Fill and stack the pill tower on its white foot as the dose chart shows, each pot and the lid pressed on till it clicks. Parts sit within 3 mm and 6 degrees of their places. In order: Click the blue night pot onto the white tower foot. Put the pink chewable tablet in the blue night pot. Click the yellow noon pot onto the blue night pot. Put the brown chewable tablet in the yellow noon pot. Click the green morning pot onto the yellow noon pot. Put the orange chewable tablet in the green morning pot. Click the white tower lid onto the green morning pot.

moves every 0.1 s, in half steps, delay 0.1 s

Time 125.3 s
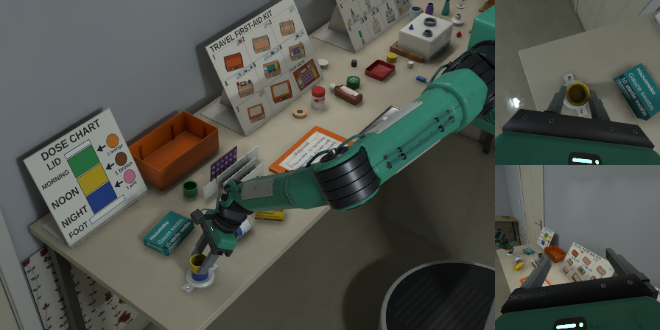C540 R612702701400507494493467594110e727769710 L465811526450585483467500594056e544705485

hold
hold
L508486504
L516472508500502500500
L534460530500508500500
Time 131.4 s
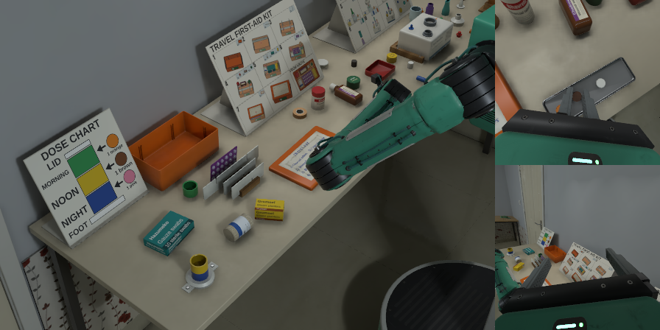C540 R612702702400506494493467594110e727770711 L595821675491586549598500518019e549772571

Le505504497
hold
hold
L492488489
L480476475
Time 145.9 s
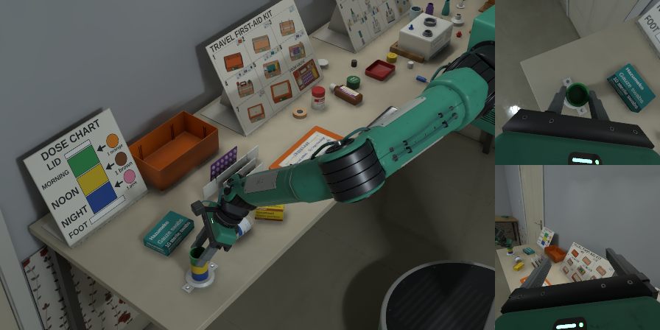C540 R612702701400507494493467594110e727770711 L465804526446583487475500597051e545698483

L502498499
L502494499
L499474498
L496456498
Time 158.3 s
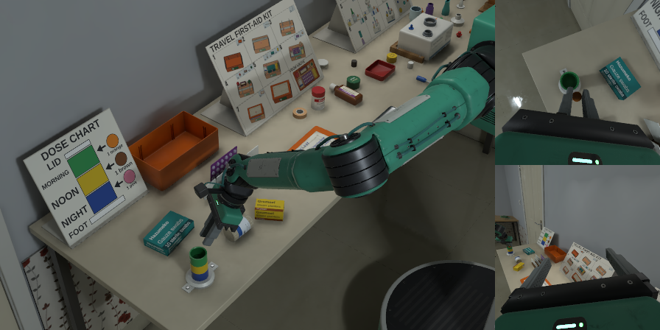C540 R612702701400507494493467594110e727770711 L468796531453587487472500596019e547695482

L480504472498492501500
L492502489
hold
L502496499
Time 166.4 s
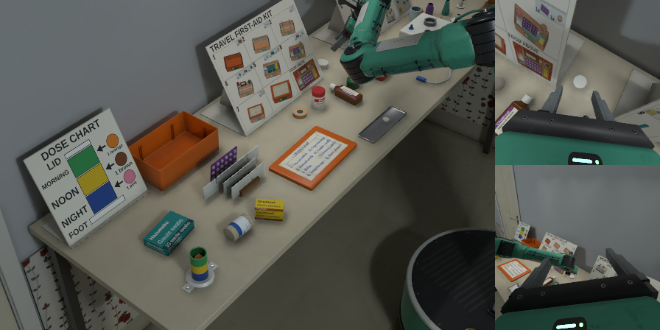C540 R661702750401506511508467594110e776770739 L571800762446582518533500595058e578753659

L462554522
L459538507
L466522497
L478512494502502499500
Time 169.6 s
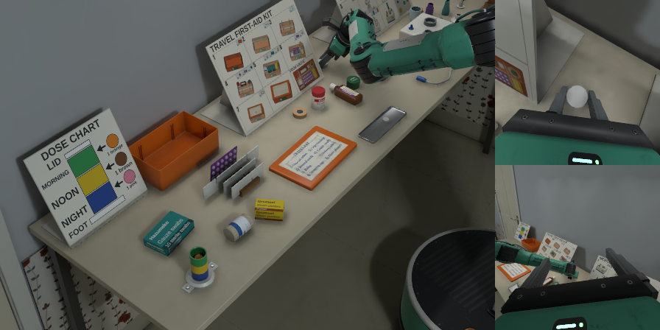C540 R662703750401506511508467594110e776770739 L560821766446582519533500594041e586756664

L513444449500496500500
L515436418499490498500
L513440395499488498500
L508448381500486500500
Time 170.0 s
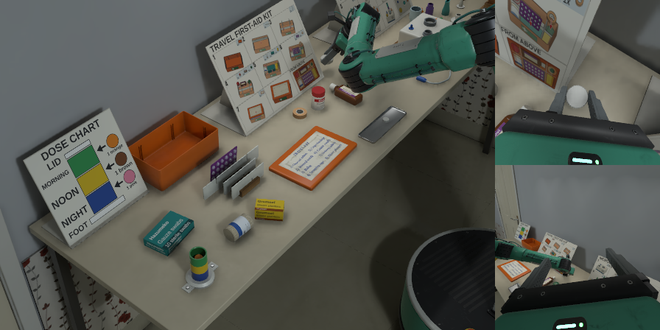C540 R661702750401506511508467594110e776770739 L563808753446582517529499596041e577757654

L502454376500484500500
L495462373497484500500
L488466371497484500500
L486470370497484500500
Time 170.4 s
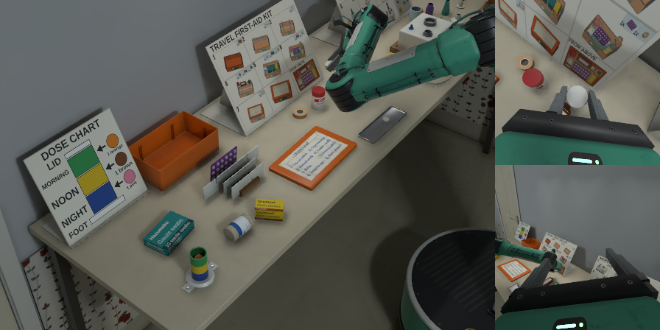C540 R661702750401506511508467594110e776770739 L563799727444582512519499598041e566758634

L483476370497482500500
L480478369498482501500
L476480370500482500500
L471484371499480498500
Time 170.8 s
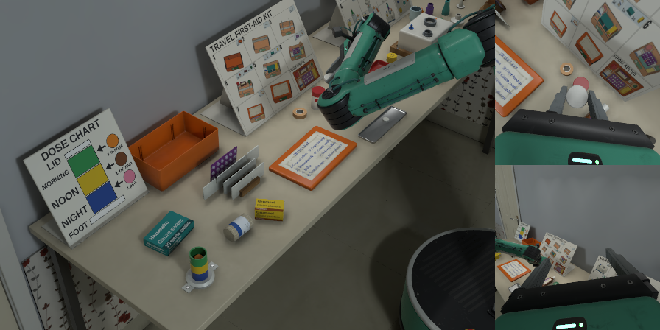C540 R661702750401506511508467594110e776770739 L559794699443582505507499600041e559756612

L468486370497480500500
L467486371498480501500
L465488372500480500500
L464490374500480500500
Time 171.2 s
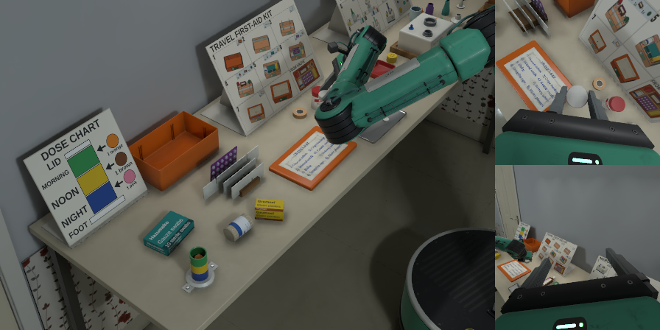C540 R661702750401506511508467594110e776770739 L552791671443582496493499600041e554748587

L461492373498480501500
L459494374497480500500
L459494377499480498500
L455494379500480500500
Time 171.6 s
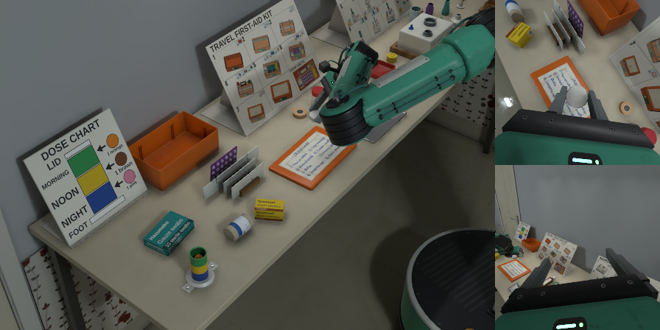C540 R661702750401506511508467594110e776770739 L543790643445582488478500598041e554730563

L455496379500482500500
L454496381500482500500
L449498381500480500500
L448498382499480498500
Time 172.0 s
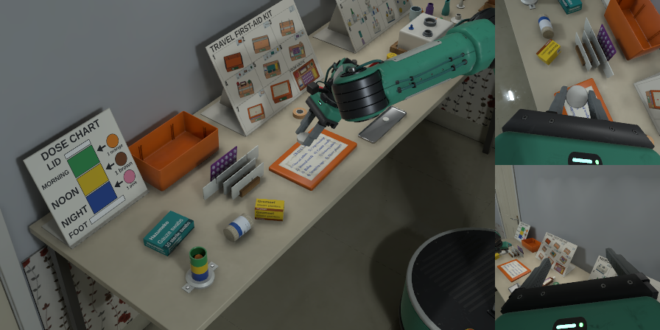C540 R661702749401506511508467594110e776770739 L532789617447582480464499593041e558702548

L446500384499482498500e530412476
L445500385500482500500
L441500387500482500500
L440502388500482500500
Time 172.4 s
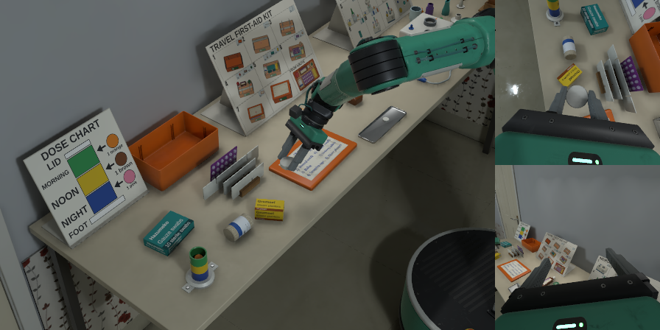C540 R661702750401507511508467594110e776770739 L519790591450582473451500587041e564681542

L436502391500482500500
L435502392498484501500
L432504394498484501500
L428506396500484500500
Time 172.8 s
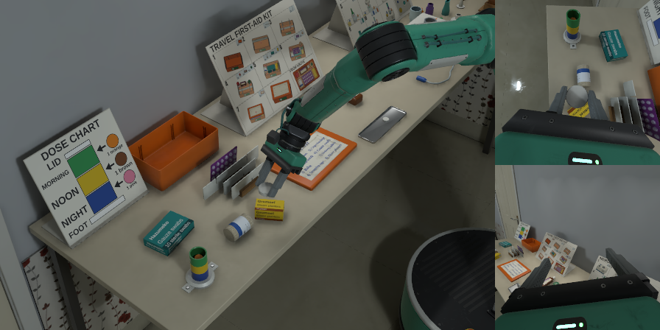C540 R661702750401507511508467594110e776770739 L505791567455582466440500580041e567672542

L425504402500484500500
L421506404500486500500
L418506409498486501500
L416506417498488501500
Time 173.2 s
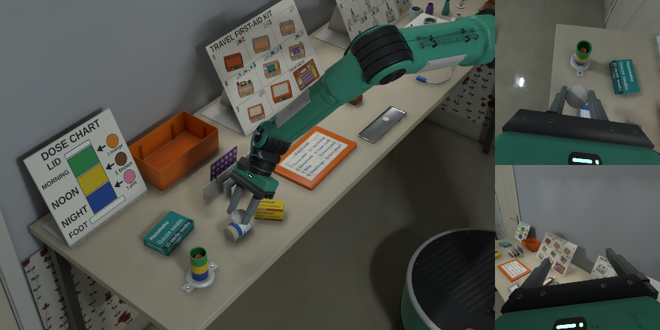C540 R661702749401507511508467594110e776770739 L487793545459583461431500573041e565675543

L425506433501490502500
L437504449501492502500
L455500468
L473500483498498501500
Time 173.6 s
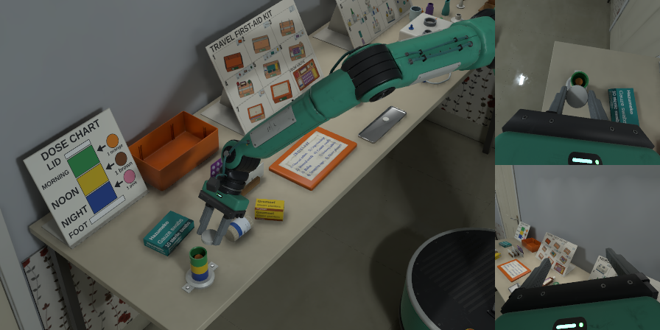C540 R661702749401507511508467594110e776770739 L471794531462583459426499567041e562686544

L488500494
hold
hold
hold
hold
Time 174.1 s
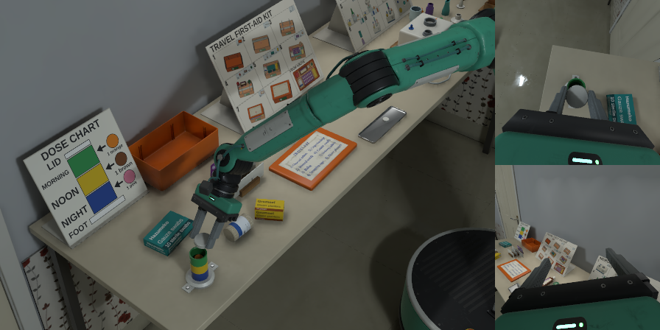C540 R661702750401507511508467594110e776770739 L468794530461582458426500567041e561690544

hold
L504496502
hold
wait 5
L497500490
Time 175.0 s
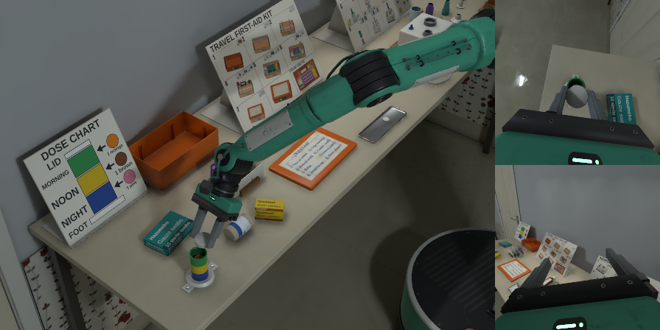C540 R661702749401507511508467594110e776770739 L468794530461582458426500567041e561690544

L490502480
L488504479
L490504483
L495506489
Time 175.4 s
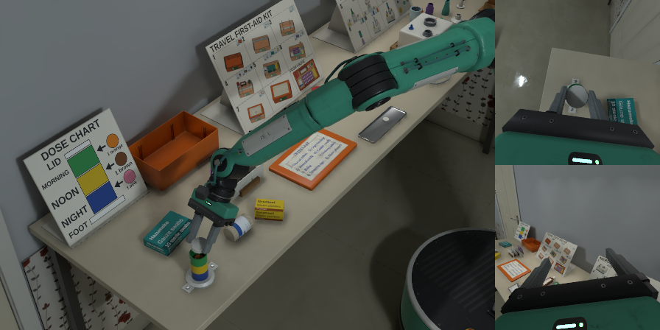C540 R661702749401507511508467594110e776770739 L465796526462582458426500567041e560692545

L499508496
L503508498
L503506498
L502504499
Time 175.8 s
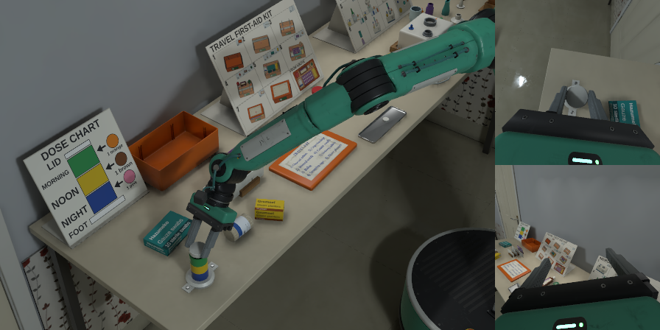C540 R661702750401507511508467594110e776770739 L465798525462582458426500567041e560695545

hold
hold
hold
L503496500500500500510
L503496500500500500509
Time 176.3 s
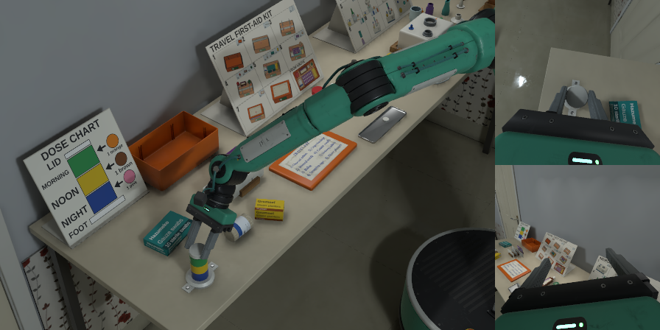C540 R661702749401507511508467594110e776770739 L465799525461582458426500567041e559696545

hold
hold
L504490499
L502476499
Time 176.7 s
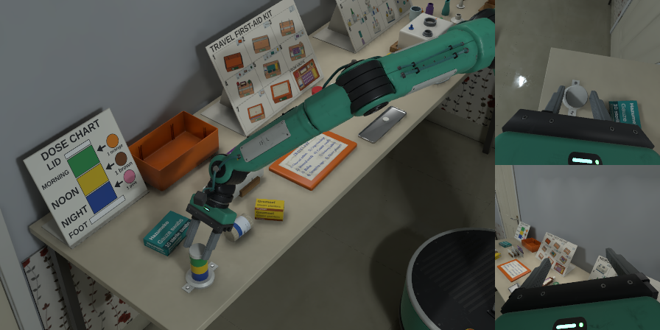C540 R661702750401507511508467594110e776770739 L465799525462582458426500567050e559696545

L502472499
hold
hold
L502498499500500500464
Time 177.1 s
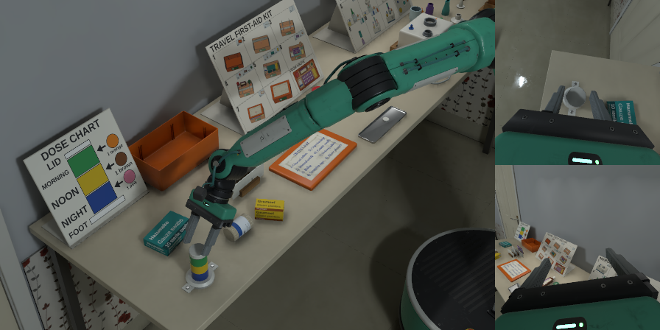C540 R661702750401507511508467594110e776770739 L465795525461582458426500567050e560693545

hold
hold
hold
L504498499
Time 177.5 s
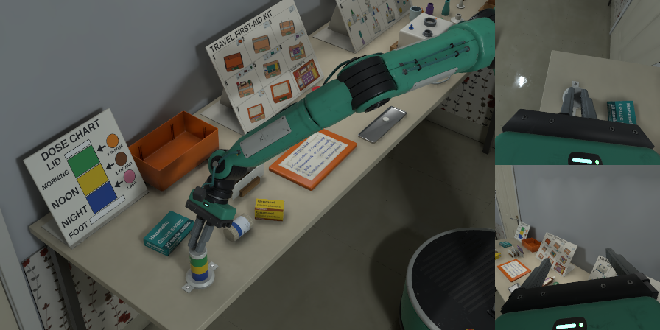C540 R661702749401507511508467594110e776770739 L465795525462582458426500567014e560693545

L504504499
L503510500
L503510500502500499500
L503514500
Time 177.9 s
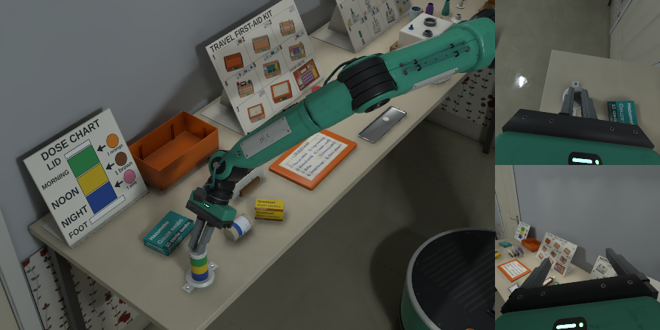C540 R661702750401507511508467594110e776770739 L465796525461582458426500567014e560694545

L502518499
L503520500500500497500
L503522500
L503520500
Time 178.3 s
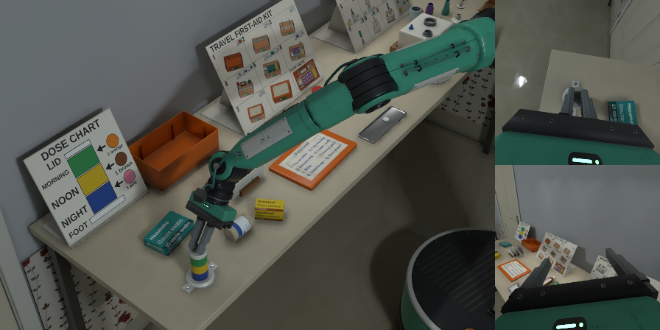C540 R662702750401506511508467594110e776770739 L465796525462582458426500567014e559695545

L503518500
L503514500
L503510500502500499500
L503506500
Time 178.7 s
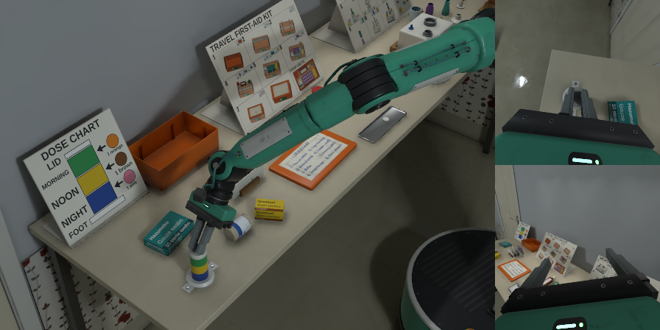C540 R661703750401506511508467594110e776770739 L465796525462582458426500567014e560695545

L503502500
L502498499500500500500
L502494499
L503490500
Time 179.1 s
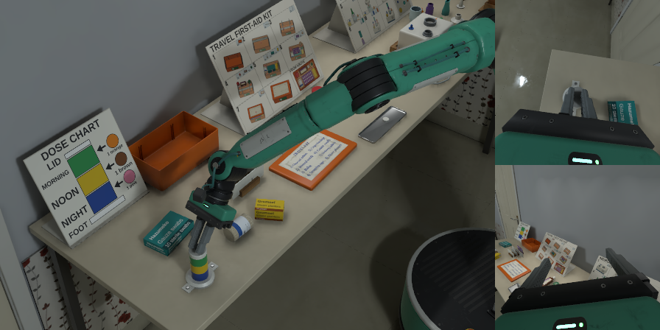C540 R661702750401507511508467594110e776770739 L465796525462582458426500567014e560694545

hold
hold
hold
hold
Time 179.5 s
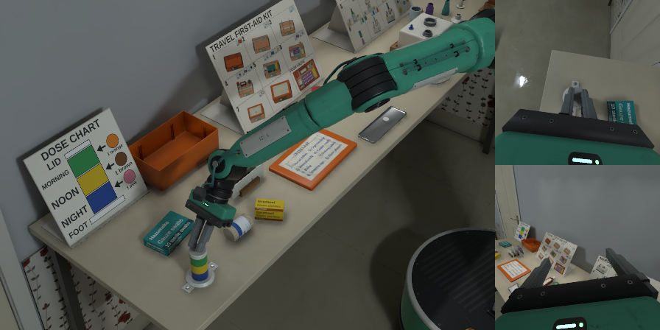C540 R661702750401507511508467594110e776770739 L465795525462582458426500567014e560693545

L503484498
L506468501
L509444506
L514422512e520446486
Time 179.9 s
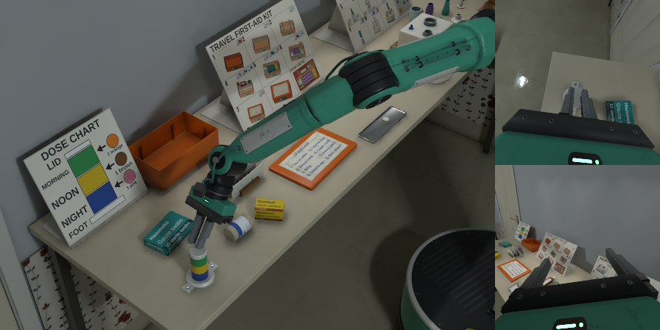C540 R661702749401507511508467594110e776770739 L465791525462582458426500567014e560690544

L517410517
L520410518500500500540
L517424517500500500540
L513442515502500499540
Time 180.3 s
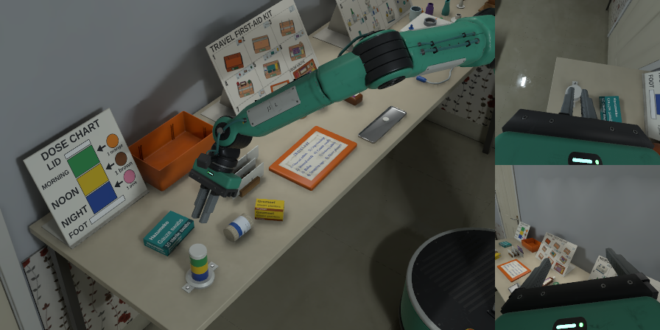C540 R661702749401507511508467594110e776770739 L468772529461582457426500567024e566677542

L514468512502500499527
L511486509
L508494504
hold
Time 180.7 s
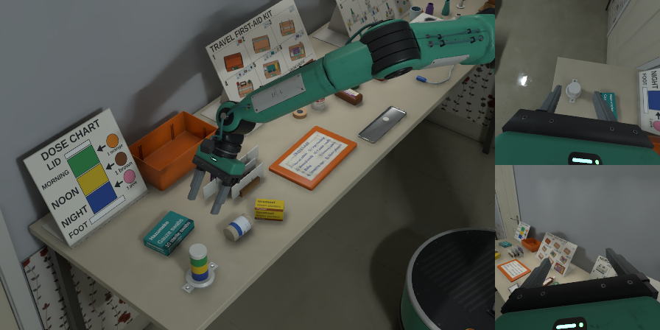C540 R661702750401507511508467594110e776770739 L470766532462582458426500567062e569671541

hold
hold
hold
hold
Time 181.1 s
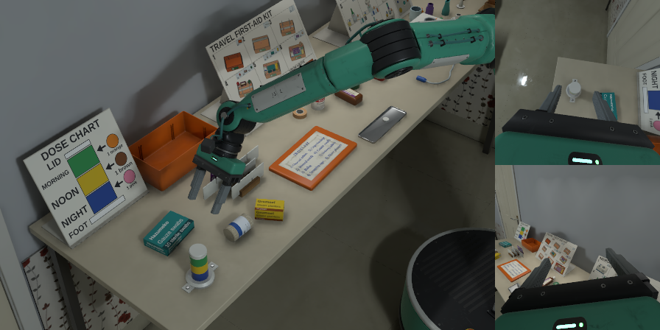C540 R661702749401507511508467594110e776770739 L470766532462582458426500567062e569670541

hold
hold
hold
hold
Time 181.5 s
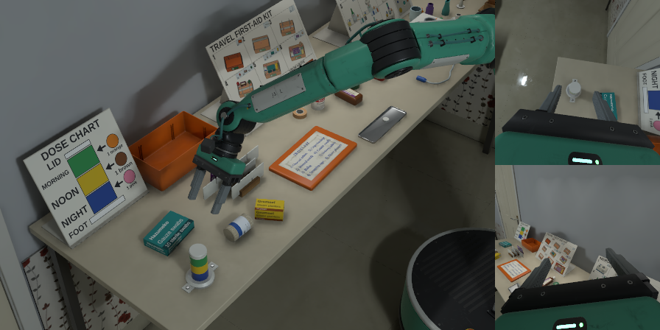C540 R661702750401507511508467594110e776770739 L470766532462582458426500567062e569670541

done
